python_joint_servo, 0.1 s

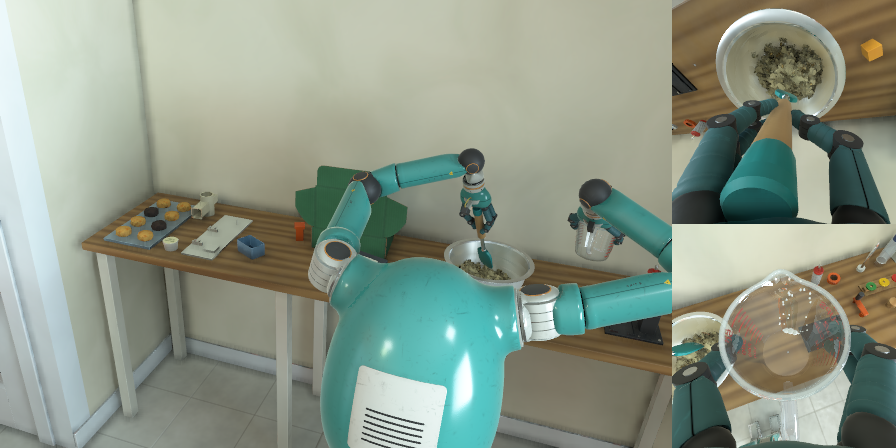R joints 100 105 -48 127 -99 86 -25, 485 -366 321, 68 -19 -71, -27 -96 0, 94, tips 0 -56 146, 12 57 147, -12 54 147. L joints 118 35 -60 84 -94 92 148, 541 -58 250, 29 -19 -94, 31 95 -9, 10, tips 0 13 144, 12 -14 147, -12 -14 146. Torso joints 432. Base. Camera -1079 -153 1027, 85 28 -45, 33 -94 3
right.servo_j([1.753, 1.833, -0.837, 2.217, -1.732, 1.496, -0.429])
right.gripper.move(0.094)
right.move_thumb(0.000, -0.056, 0.146)
right.move_index(0.012, 0.057, 0.147)
right.move_middle(-0.012, 0.054, 0.147)
left.servo_j([2.052, 0.606, -1.051, 1.459, -1.645, 1.610, 2.583])
left.gripper.move(0.010)
left.move_thumb(0.000, 0.013, 0.144)
left.move_index(0.012, -0.014, 0.147)
left.move_middle(-0.012, -0.014, 0.146)
torso.move(0.432)
base.move(0.000, 0.000, 0.000)

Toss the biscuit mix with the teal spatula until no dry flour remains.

right.servo_j([1.756, 1.831, -0.835, 2.217, -1.729, 1.502, -0.429])
right.gripper.move(0.079)
right.move_thumb(0.000, -0.020, 0.142)
right.move_index(0.012, 0.028, 0.146)
right.move_middle(-0.012, 0.025, 0.145)
left.servo_j([2.011, 0.662, -1.030, 1.555, -1.656, 1.568, 2.555])
left.gripper.move(0.000)
left.move_thumb(0.000, -0.015, 0.128)
left.move_index(0.012, 0.015, 0.130)
left.move_middle(-0.012, 0.010, 0.135)
